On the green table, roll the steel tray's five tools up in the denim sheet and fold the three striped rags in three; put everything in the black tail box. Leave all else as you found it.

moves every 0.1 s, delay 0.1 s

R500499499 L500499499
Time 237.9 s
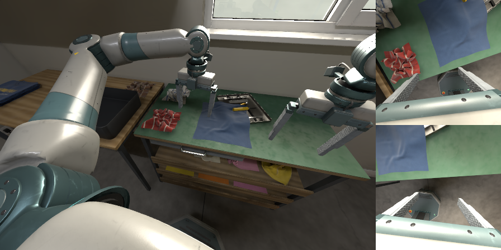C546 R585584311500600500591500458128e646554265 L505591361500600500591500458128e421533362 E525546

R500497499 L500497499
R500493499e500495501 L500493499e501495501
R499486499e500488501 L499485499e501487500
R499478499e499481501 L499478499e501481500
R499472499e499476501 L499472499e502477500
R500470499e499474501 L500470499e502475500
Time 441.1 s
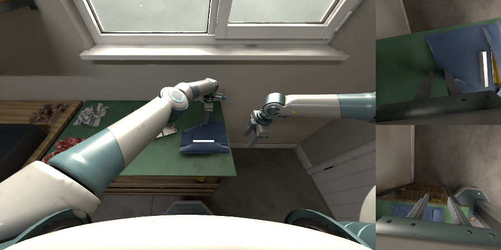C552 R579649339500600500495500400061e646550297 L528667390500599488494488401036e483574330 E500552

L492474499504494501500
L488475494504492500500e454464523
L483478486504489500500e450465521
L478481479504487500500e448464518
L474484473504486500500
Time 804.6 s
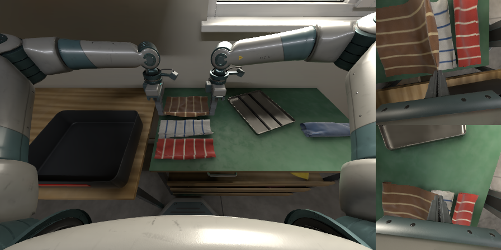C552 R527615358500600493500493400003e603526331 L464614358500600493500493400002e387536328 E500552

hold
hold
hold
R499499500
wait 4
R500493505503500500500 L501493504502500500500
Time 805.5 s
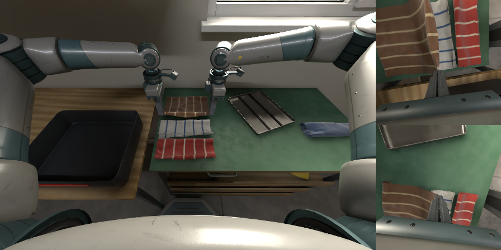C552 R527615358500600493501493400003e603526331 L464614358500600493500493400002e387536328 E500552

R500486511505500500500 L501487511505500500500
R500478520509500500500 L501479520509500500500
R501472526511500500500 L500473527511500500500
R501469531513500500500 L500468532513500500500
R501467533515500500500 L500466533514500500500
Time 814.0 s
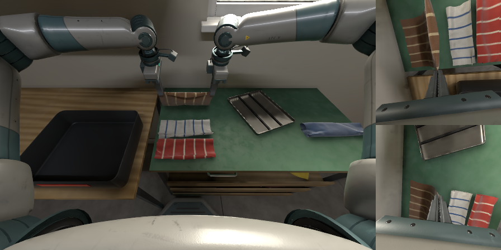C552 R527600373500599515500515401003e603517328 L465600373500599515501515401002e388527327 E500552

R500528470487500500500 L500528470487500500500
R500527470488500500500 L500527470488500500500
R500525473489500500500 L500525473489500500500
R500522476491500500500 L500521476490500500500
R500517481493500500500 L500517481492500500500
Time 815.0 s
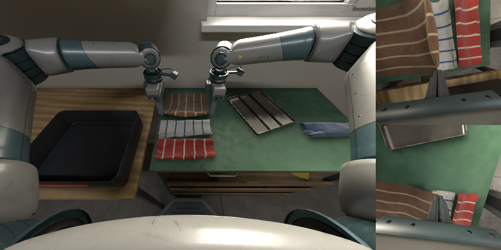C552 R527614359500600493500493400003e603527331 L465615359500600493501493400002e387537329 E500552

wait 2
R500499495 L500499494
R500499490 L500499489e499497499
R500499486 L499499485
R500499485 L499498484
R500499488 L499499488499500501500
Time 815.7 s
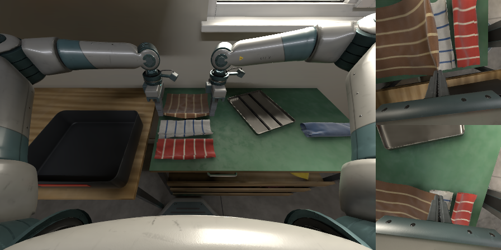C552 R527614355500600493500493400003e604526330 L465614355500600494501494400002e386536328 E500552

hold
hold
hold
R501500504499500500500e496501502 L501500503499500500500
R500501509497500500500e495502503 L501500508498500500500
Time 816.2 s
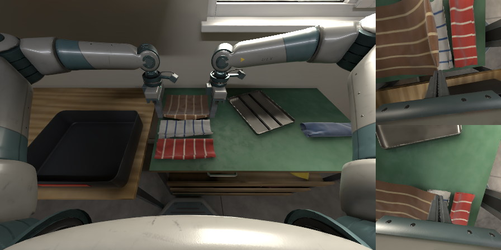C552 R527614354500600493500493400003e604526330 L464615354500600493501493400002e386535328 E500552

R500503516496500500500 L501502515496500500500
R500505521494500500500 L500504519494500500500
R500506524494500500500 L500506522494500500500
R500507524493500500500 L500507523494500499500
R500508523493500500500 L500508523494500500500
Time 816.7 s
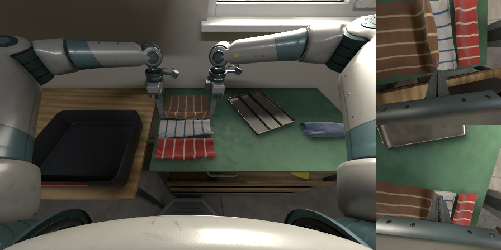C552 R527617363500599485500485401003e600529333 L465616362500599485501485401002e391538330 E500552

R500510523494500500500 L500510523494500500500
R500512523494500500500 L501512523494500500500
R501514522494500500500 L501514522494500500500
R500516521495500500500 L500516521495500500500e523512510
R500517520496500500500 L500517521496500500500
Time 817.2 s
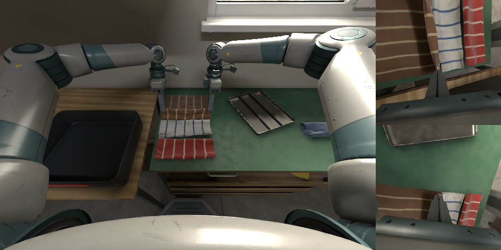C552 R527621371500597476500476403003e594535336 L465621370500597476500476403002e397543334 E500552

R500519519497500500500 L500518519496500500500
R501520518497500500500 L500520517497500500500
R500520514496500500500 L500519513496500500500
R500518510496500500500 L500518509496500500500
R500515505496499500500 L500515505496500500500
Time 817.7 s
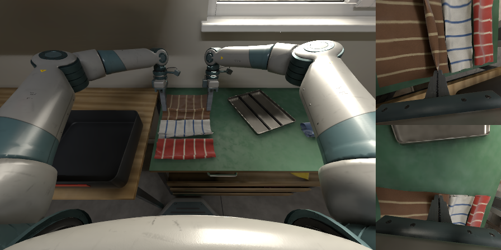C552 R527629379500595470500470405003e586543339 L465629378500595470500470405002e405548337 E500552

R500511503496500500500 L500511503496500500500
L500507501
hold
hold
hold
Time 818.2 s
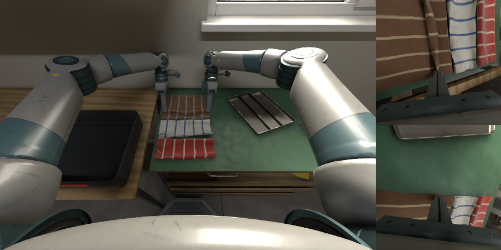C552 R527633380500594466500466406003e581548340 L465633379501594466500466406002e410553338 E500552

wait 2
R501500500495499499500 L500499500494500501500
R501499501489499499500 L500499501488500501500
R500500502484500500500 L500499502484500501500
R500500503483500500500 L500499502483500500500
R499499502485500500500 L500498502485501500500
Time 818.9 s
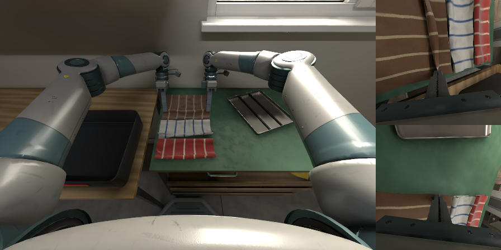C552 R527633381501590457501457410003e574551342 L465633380500590457501457410002e417555340 E500552

R499498499489500500500 L500498500488501500500
R501500498491500499500 L500499499491501501500
R503500497492500499500 L500499499492500501500
R501499497493499499500e427528492 L500499498493500501500
R499497496 L500498497
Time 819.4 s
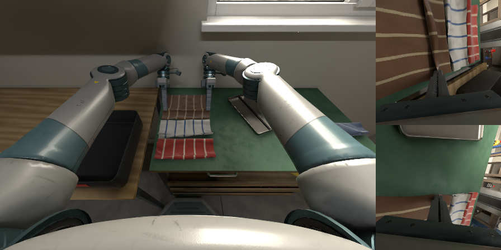C552 R527633382500581442500442419003e556560342 L465633381500581442500442419002e435562342 E500552

hold
hold
hold
hold
hold
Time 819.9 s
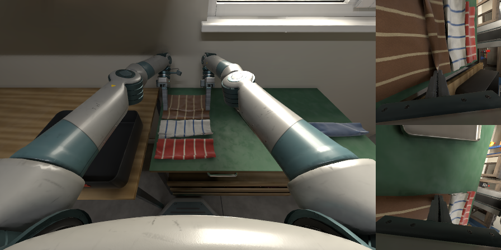C552 R527633383501579439501439421003e541565340 L465633382500579438500438421002e446564341 E500552

hold
hold
hold
R501496496501500500508 L499497496501500500510
R501494498502501501519 L499495497502500499520
R501493499 L499493498503500499500
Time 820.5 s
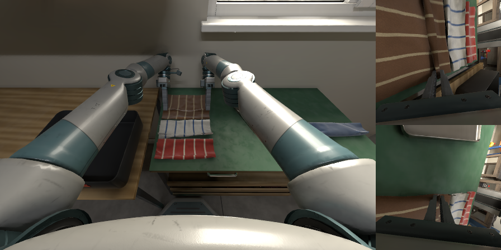C552 R527633383501579439501439421022e542565340 L465633382500579439500439421022e444564341 E500552

R501493499502501501500e515492502 L499493499503499499500
R501494497e513493502
R501495496501500500500e509496501 L500496498
Re501500499 L500497497
hold
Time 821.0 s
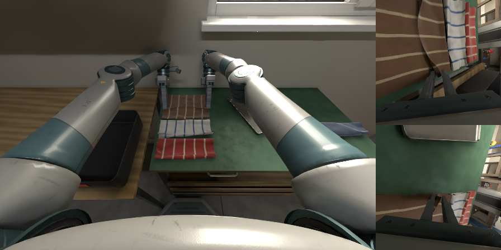C552 R527631384500580441500441420022e547561342 L465631383501581441500441419022e439561342 E500552

hold
hold
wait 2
L499499495
L499499494
R501499495
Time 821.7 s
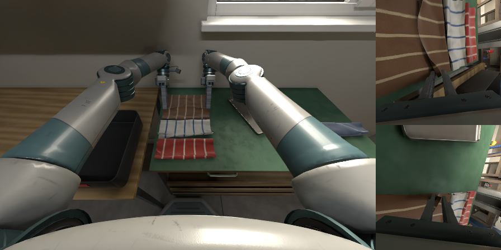C552 R527631384500581441500441419022e547561342 L464631383501581441500441419022e438561342 E500552

hold
hold
hold
R501496501504500500503 L500496505504500500503
R501494509509500500509 L501494513509501500508
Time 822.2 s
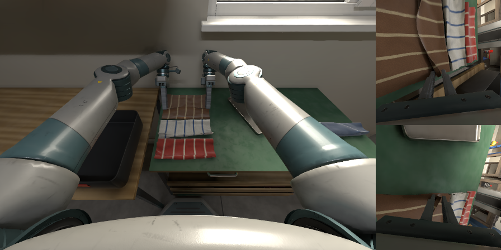C552 R527631384500581441500441419022e546562341 L464631382501581441500441419022e436561342 E500552

R502492518515500500500 L501492524514501500500
R502492525519500501500 L501492530518501501500
R501493529522499501500 L501494533522501501500
R500495530523498501504e533479500 L500496532523502500504e475482499
R500497531524497502500 L500498532524502499500e472481498
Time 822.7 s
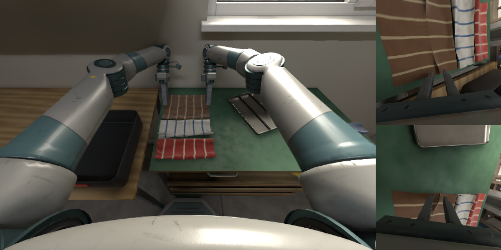C552 R527629393501592460501460408035e562549343 L464629393499592460500460408034e430554342 E500552

R499498532524496502500 L501498531524502499500
R500500533522495502500 L502500533522503499500
R500502534519495501500 L502502534519504499500
R501505533516495501500 L501505533516504500500
R501507531513495501500 L501507531513504500500
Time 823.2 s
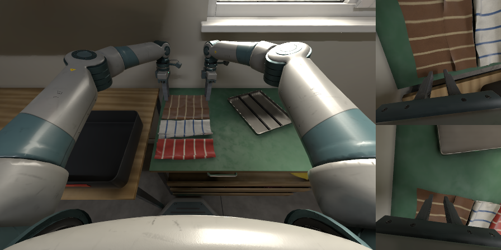C552 R527630407501599490508490401035e570545342 L465630407499599489495489401034e423550341 E500552

R501507525510496501500 L502508525510503500500
R501506519508497500500 L501506519508502500500
R501504511 L501504511
R501501505503499500500 L500501504503501500500
hold
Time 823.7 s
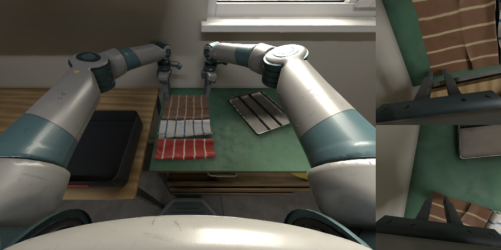C552 R527632416500600501512501401035e569547342 L465632416498600501492501400034e425551341 E500552

hold
hold
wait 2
L500499500
hold
L500499500
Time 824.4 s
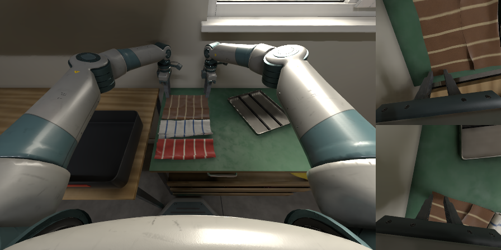C552 R528633417500600502513502401035e570547342 L465633417498600502491502400034e425552341 E500552

hold
hold
hold
R500500499 L500499499
R499502500499500500500 L500501500499500500500
R499504501 L501503500
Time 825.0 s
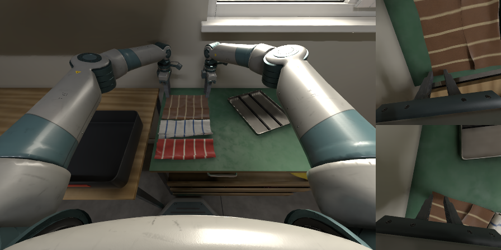C552 R528633417500600502513502401035e570547342 L465633417498600502491502400034e425552341 E500552

R499504502498499500500 L501504501498500500500
R500505503 L500504501498500500500
R499505503498499500500 L500504501
R499505503498499500500 L500505501498500500500
R499504502 L501504500
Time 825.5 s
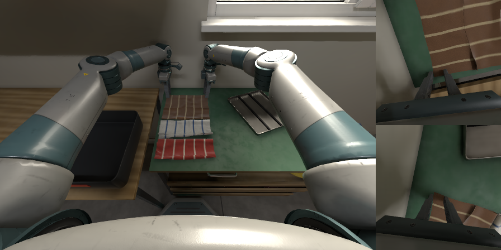C552 R527635419500600499513499401035e564550343 L465635418498600499491499400034e429554342 E500552

L500503500
hold
hold
hold
hold
hold
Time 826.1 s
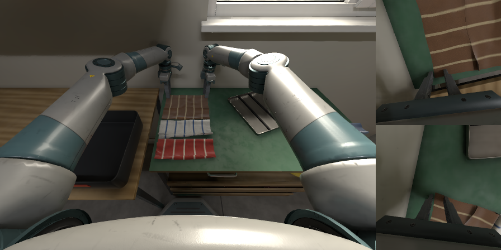C552 R527636420500600498514498401035e561553343 L465636419498600498491498400034e433556342 E500552

hold
R501498497
hold
hold
R500499497
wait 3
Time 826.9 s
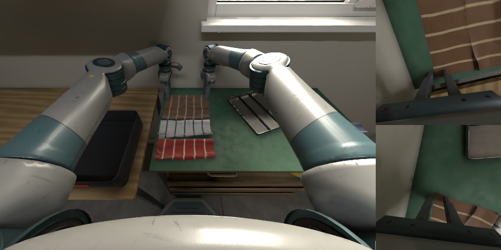C552 R527636419500600498514498401035e561552343 L465636419498600498491498400034e433556342 E500552

R501500498 L500499497
R501502498499500500500 L500501497
R500503497
R500504497500500500496 L500502498500499500497
R500504497500499500500 L500501498
R500505497500499500496 L500501497
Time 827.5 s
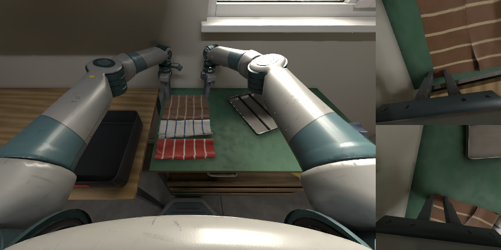C552 R527637419500600498514498401031e560553343 L465637419498600498492498400031e433556342 E500552

R500504497 L500502497500500500496
R500504497500500500496 L499503497500500500491
L499503497
R500504498501500500496 L499504497500500500497
R500504497
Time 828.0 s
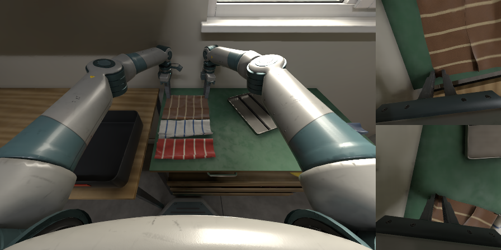C552 R527637419500600497515497401020e559554344 L465637419498600498492498400020e433556343 E500552

R500503498500500500496 L499504497500500500496
hold
R500504498500500500496 L499503498500500500496
L499504497
R500504498501500500494 L500504498500500500494
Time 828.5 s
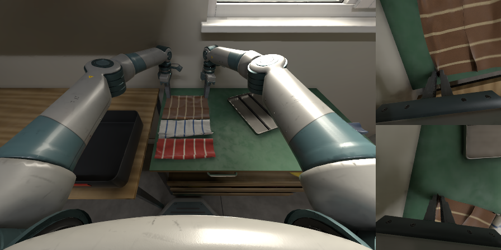C552 R528637418500600496514496401012e560554344 L465637418499600498492498400012e432556343 E500552

R500503498501500500494 L499503498500500501494
hold
hold
R500504499
hold
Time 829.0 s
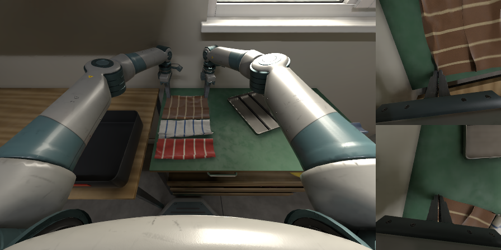C552 R527637418501600497515497401004e562553344 L465637418498600497492497400004e432556343 E500552

hold
hold
R500503499 L500503499500500500500
hold
R500504499
hold
hold
hold
L499504499
hold
L499503499
hold
hold
hold
hold
R500503499 L500504499
hold
R500504499 L500503499
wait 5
L499504499
hold
L499503499
hold
hold
hold
L500504499
hold
L500503499
hold
hold
hold
R500503499 L499504499
hold
R500504499 L499503499
hold
hold
hold
L500504499
hold
hold
L500503499
hold
hold
R500499499501502500500 L499499498502499500500
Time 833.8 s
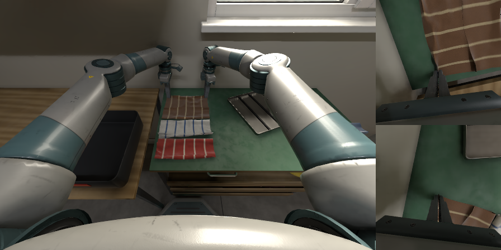C552 R527637418501600497515497401004e562553344 L465637418498600497492497400004e432556343 E500552

R500495498503503501500 L499494498503499499500
R500490497504505501500 L499490497504498499500
R500486496505505501495 L499486496505498499500
R499483495505505501500 L499483495505497499500
R499484496505505501500 L499485495505497499500
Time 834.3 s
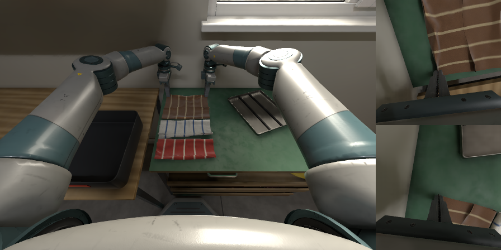C552 R527634417500600501510501400003e567549342 L465634416499600502494502400003e425554341 E500552

R500489497 L499489496
L500494498502499499500
R500498498501501500500
hold
hold
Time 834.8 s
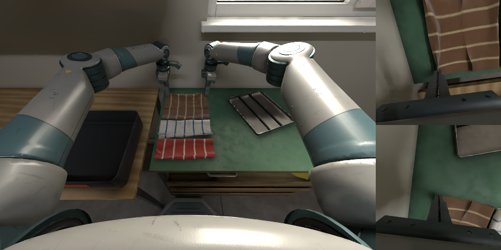C552 R527631416499600505506505400003e572545342 L465631416500600506497506400003e419551340 E500552

hold
hold
R500494496503501500500 L500494495503500500500
R500488492506501500500 L500489491506499500500
R500481486511501500500 L499482485510498500500
R500476479513501500500 L499477479513498500500
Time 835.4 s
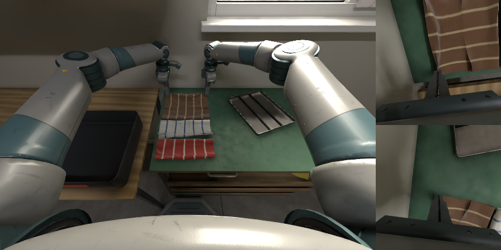C552 R527630415500600508505508400003e575543341 L465630415500600508497508400003e416550339 E500552

R499474474513502500500 L499474475513498499500e461478488
R499473471511502501500 L500474472511499499500e465477487
R499476470510501501500 L500476470510499499500
R499480469509501501500 L499480468509499499500
R500488466509501501500 L500487466508499499500
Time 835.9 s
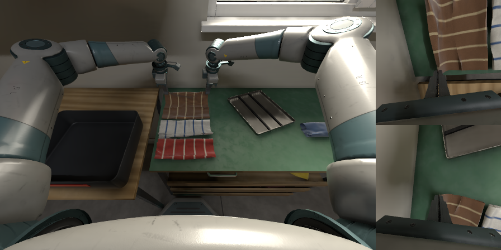C552 R527619405500596527503527404003e592528335 L465620405500596527500527404003e398539334 E500552

R499493464508501501500 L499493465508499499500
R499497463508501500500e514487491 L499497463508500500500
R499499463507502500500e512489492 L499499463508500500500
R499501463507501500500e509492494 L499500463507500500500
R499503464507501500500e509496495 L500503464507500500500
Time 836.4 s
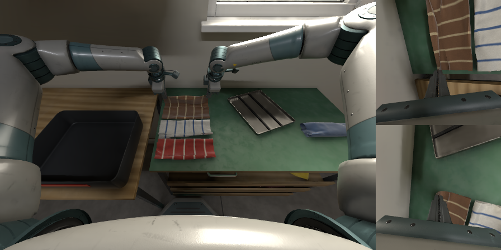C552 R527617391500592538501538408003e599522331 L464617391500592538500538408003e388537329 E500552

R500509465507500500500 L500509466506500500500
R499515467507500500500 L500515467506500500500
R499521470506500500500 L499521470506500500500e494512498
R499524473506500500500 L499524473506500500500e498516500
R500525478505500500500 L500525478505500500500
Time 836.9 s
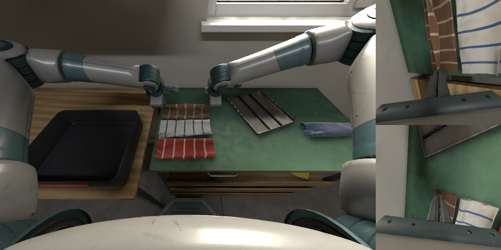C552 R527622378500588547501547412003e601525331 L464622378500588547500547412003e384540327 E500552

R500523483504500500500 L501523482
R500519488503500500500 L501519487502500500500
R500515491 L500515491502500500500
R500509494 L500510494
R500504497501500500500
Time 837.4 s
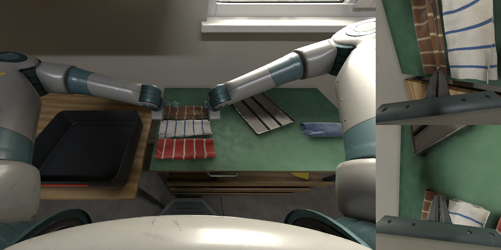C552 R527631373500586551501551414003e600532333 L464631372500586551500551414003e384547328 E500552

R500501498
hold
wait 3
R500499500 L500499500
R500500500
hold
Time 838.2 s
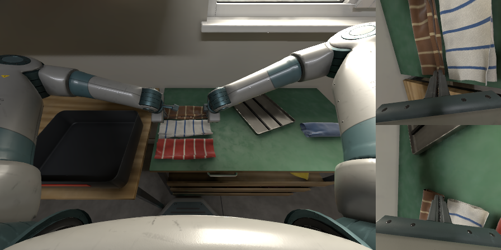C552 R527632372500586551501551414003e600532333 L464632372500586551500551414003e384547328 E500552

hold
hold
R500497498500500501510 L500497498500500500508
R500496497499500501520 L500496497499500500519
R501495495498500501500 L501495495498500500500
R501495495497500500500e498494499 L501495495
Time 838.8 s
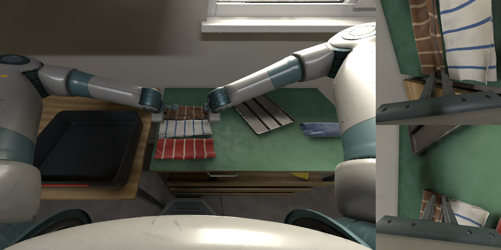C552 R527632372500586551500551414022e601532333 L464632371500586551500551414022e384547328 E500552

R500496496e497494500 L500496496498500500500
R500497497e498496500
Re499499500
hold
hold
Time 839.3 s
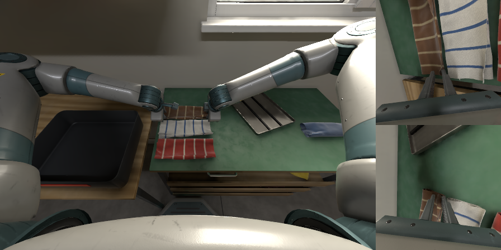C552 R527630371500587549500549413023e601530333 L464630370500587549500549413022e384546328 E500552

hold
R500497493496500500503 L500497493496500501503
R500494487492500500509 L501494486491500501509
R501488477486500500500 L502488476486500501500
R503483468482500500505 L504483468482500500505
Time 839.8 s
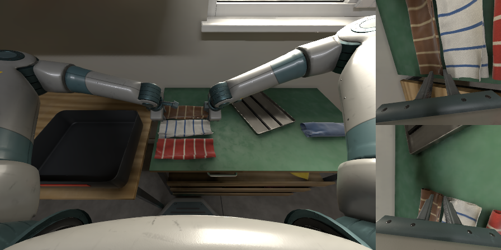C552 R527629369500590544500544410032e601529332 L464629368499590544500544410031e384545327 E500552

R509476461480500500500e512474487 L510477461480500500500e507477503
R516473456479500500500e519475483 L517473457479500500500e514476505
R523473455481500500500e526479480 L524473456481500500500e520479508
R528477455483500500504e530486478 L528476456483500500504e524484510
R531481457486500500500e533491477 L532481457486500500500
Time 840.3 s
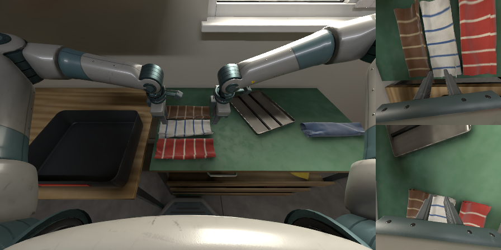C552 R532620353500598519500519402041e607519327 L470620353500598519500519402041e388536329 E500552

R533485459488500500500e536494475 L534484460488500500500
R533488463490500500500e535497475 L533488464490500500500
R532491468491500500500e531500477 L531491469492500500500
R527494475493500500500 L526495475493500500500
R520497481495500500500 L520497481495500500500
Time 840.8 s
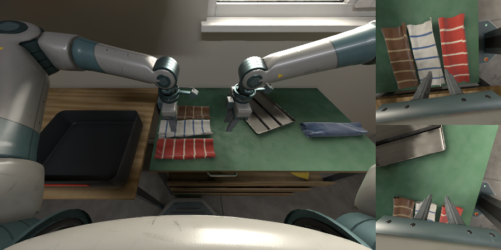C552 R546615337499600503500503400041e623517315 L484615337499600503500503400040e401531334 E500552

R512499488 L512499488
R506499494498500499500
hold
hold
hold
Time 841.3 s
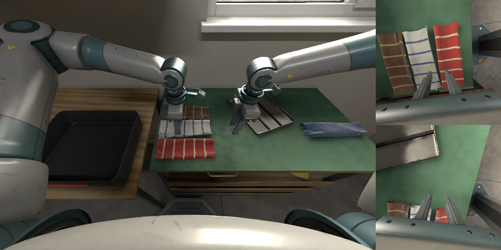C552 R550615335500600500500500400041e626517313 L487615334499600500500500400040e404532336 E500552

hold
hold
B497503500
B489511500
B478522500
B469531500
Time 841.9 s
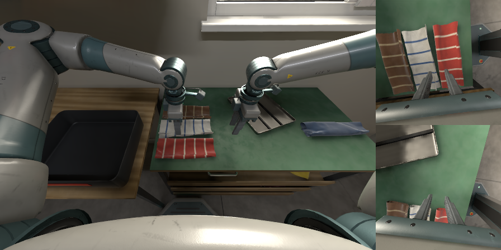C552 R549615334499600500500500400041e625517311 L487615334499600500500500400040e403532334 E500552

L496497496 B463536500
B463537500
B467534500
B475526500
B485514500
